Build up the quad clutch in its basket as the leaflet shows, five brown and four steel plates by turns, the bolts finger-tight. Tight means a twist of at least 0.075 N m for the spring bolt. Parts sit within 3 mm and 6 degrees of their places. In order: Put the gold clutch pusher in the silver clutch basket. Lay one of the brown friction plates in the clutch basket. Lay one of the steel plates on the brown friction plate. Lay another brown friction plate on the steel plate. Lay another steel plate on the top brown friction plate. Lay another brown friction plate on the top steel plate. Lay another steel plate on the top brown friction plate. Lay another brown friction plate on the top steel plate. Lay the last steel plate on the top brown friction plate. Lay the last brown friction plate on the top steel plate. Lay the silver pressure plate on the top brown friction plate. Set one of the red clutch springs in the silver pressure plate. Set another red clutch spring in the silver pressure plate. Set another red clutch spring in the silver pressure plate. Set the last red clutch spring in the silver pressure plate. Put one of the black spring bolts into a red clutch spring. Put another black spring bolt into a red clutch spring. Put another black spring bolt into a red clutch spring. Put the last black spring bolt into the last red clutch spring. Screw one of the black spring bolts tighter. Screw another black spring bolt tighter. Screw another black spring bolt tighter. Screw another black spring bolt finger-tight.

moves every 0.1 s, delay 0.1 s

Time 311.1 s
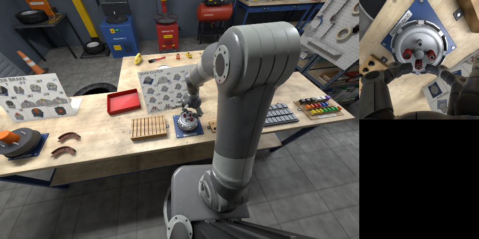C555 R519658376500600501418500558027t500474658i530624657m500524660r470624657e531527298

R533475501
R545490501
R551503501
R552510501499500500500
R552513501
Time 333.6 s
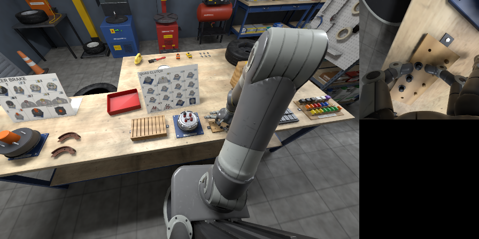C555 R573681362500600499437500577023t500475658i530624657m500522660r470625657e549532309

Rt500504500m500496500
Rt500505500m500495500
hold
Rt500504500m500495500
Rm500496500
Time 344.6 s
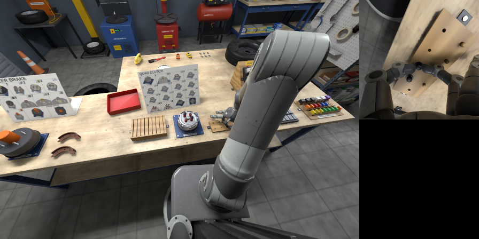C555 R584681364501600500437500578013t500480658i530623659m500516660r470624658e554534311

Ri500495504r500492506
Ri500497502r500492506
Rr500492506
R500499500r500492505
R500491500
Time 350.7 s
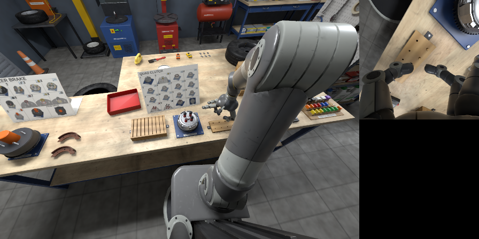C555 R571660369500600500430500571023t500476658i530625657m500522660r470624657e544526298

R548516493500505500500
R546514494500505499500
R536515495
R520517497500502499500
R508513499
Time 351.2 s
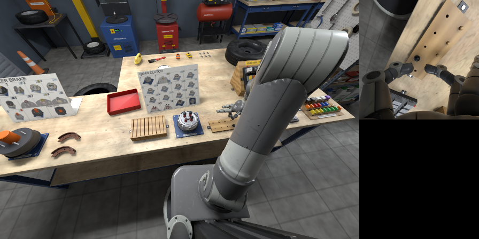C555 R594670366500600499436500577023t500475658i530625657m500522660r470624657e554532307

R502506500
hold
hold
hold
R499508501501500500500
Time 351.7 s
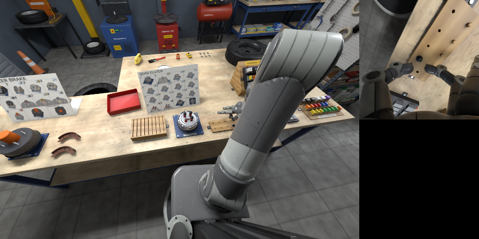C555 R595671366500600499436501577023t500475658i530625657m500522660r470624657e555532308

R499516501
R500518500
R500516500
R499513500
R500511500
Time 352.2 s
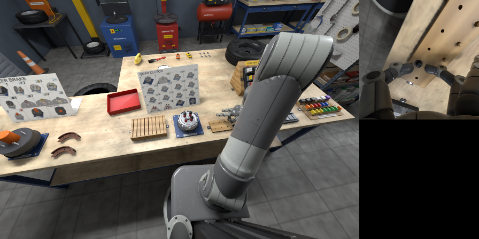C555 R595680366500600500436500577023t500475658i530625657m500522660r470624657e557536313

R500506500
hold
hold
Rt500504500m500496500
Rt500505500
Rm500496500
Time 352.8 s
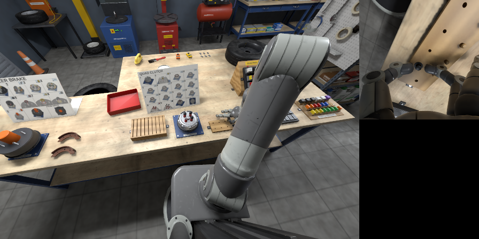C555 R595681366500600500436500577022t500476658i530625657m500522660r470624657e558536314

Rt500504500m500496500
Rt500499501m500496501
Rt500498500m500496500
Rt500499500m500499500
Rt500502499i500497502m500497498r500496504
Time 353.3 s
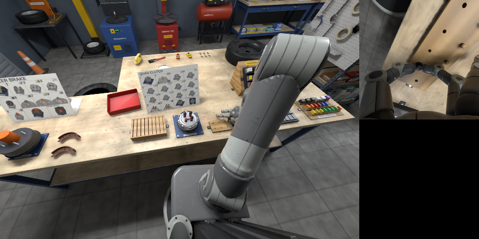C555 R595681366500600500436500577013t500479658i530625657m500516660r470624657e558536314

Rt500503499i500493506r500493506
Rt500504499i500493506m500496498r500493506
R500501500i500492506r500492506
Ri500492506r500492506
Ri500492506r500492506
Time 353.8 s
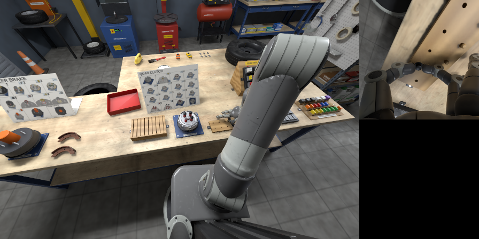C555 R595681366500600500436500577013t500480658i530615665m500516660r470616664e558536314

R500499500i500492505r500492505
R500491500
R499481500i500495503r500496502
R496475500i500495503r500495503
R491474500i500495503r500494503
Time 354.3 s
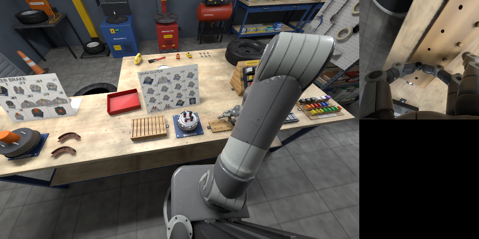C555 R595677366500600500436500577013t500480658i530606671m500516660r470606671e557534311

R480474500500499501500
R469473499500497501500
R462472499499496500500
R459472500499496500500
R457473500499496500500
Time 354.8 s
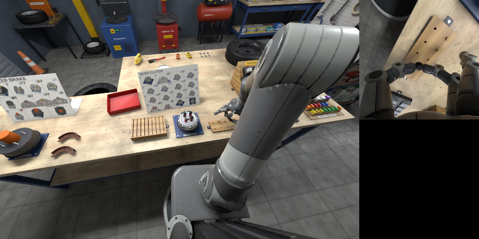C555 R582662366500600501433499574013t500480658i530601673m500516660r470600674e549527299

R456473499500496500500
R453477499500496501500
R452481499499496501500
R451487500499496500500
R449493500500495500500
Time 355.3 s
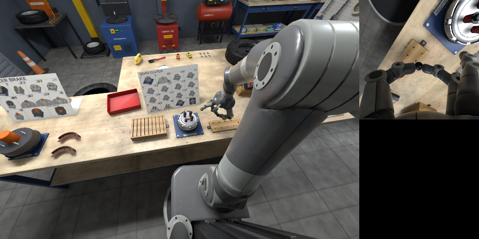C555 R557649365500600501428500569013t500480658i530601673m500516660r470600674e541523285

R449498499500495501500
R449502500499495501500
R449504500499495501500
R449504500500496501500
R452505499500496501500
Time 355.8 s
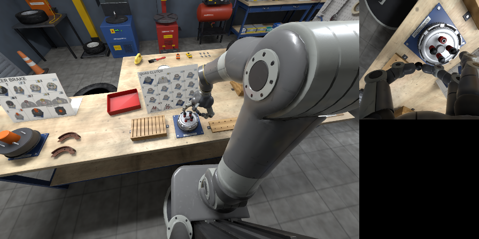C555 R529648365500600500422500562013t500480658i530601673m500516660r470600674e536522284

R458508499500496501500
R472513500
R487515500500499501500
R498510500
hold
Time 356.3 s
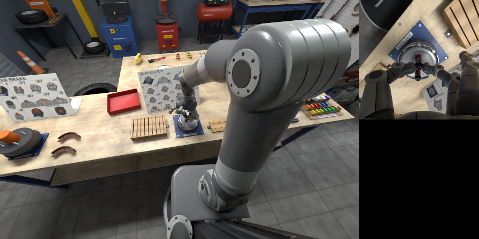C555 R510654365500600500419500558013t500480658i530601673m500516660r470600674e532524290

hold
R500500500
hold
R501503500
R501506500501499499500
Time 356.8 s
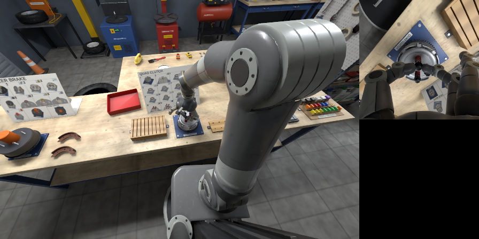C555 R510654365500600500419500558013t500480658i530601673m500516660r470600674e532524290

R501508500
R500507500500500500500
R500504500
hold
hold
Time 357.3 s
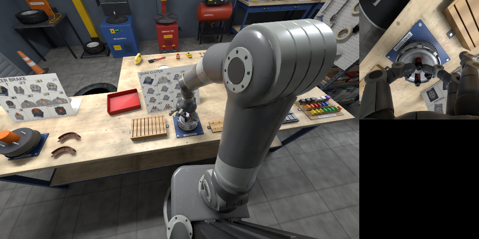C555 R510657365500600500418500558013t500480658i530601673m500516660r470600674e532525292

Rt500502499i500499500m500497499
Rt500501500m500499500
Rt500499500i500501500m500501500
Rt500498500i500501500m500502500
Rt500496500m500504500
Rt500494500i500508495m500507500r500509495
Ri500514491r500515491
Ri500515490r500518488
Rt500499500i500514490r500514490
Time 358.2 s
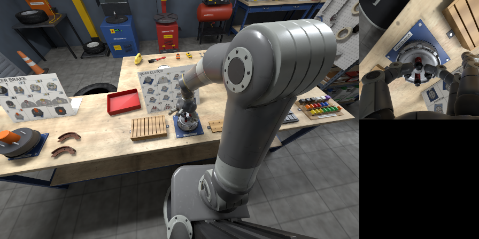C555 R510657365500600500418500558024t500475658i530609669m500522660r470608669e532525292

Ri500510492m500501500r500510492
Rr500506495
Ri500503497
Ri500502498
Rr500501499
